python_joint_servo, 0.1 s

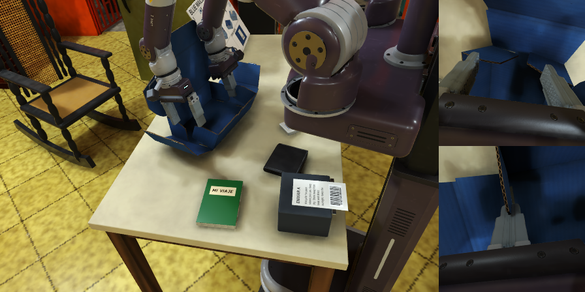R joints -10 74 -12 96 5 39 6, 431 -113 52, -30 0 -96, 1 100 0, 3. L joints -8 52 17 84 2 42 -85, 440 129 98, -25 1 -97, 97 -2 -25, 93. Torso joints 775. Base. Camera -72 679 634, 45 -60 -66, -85 -52 -11
right.servo_j([-0.171, 1.296, -0.212, 1.677, 0.081, 0.679, 0.106])
right.gripper.move(0.003)
left.servo_j([-0.139, 0.914, 0.290, 1.466, 0.042, 0.728, -1.492])
left.gripper.move(0.093)
torso.move(0.775)
base.move(0.000, 0.000, 0.000)

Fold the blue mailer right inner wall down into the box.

right.servo_j([-0.171, 1.297, -0.209, 1.681, 0.081, 0.667, 0.106])
right.gripper.move(0.000)
left.servo_j([-0.140, 0.888, 0.321, 1.503, 0.042, 0.622, -1.494])
left.gripper.move(0.089)
